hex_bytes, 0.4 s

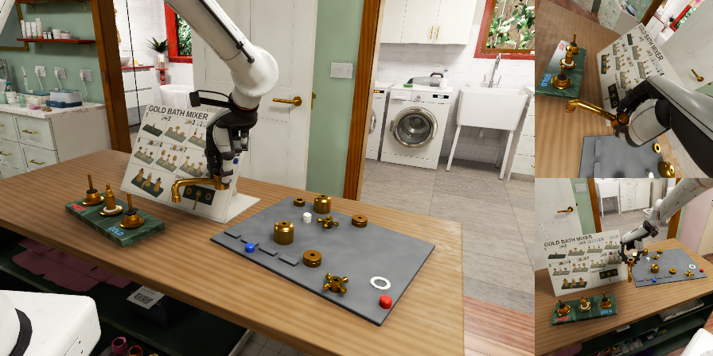R -106 309 811, -3 100 -1, -41 0 91, 27, tips 21 42 176, 34 90 178, 9 90 177, -14 61 79, -31 59 72. Base. Camera 464, 1 36 93, 100 -2 0

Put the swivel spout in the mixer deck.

C509998258158606B4E9B800800800800800800800800800800800800800800800800800800
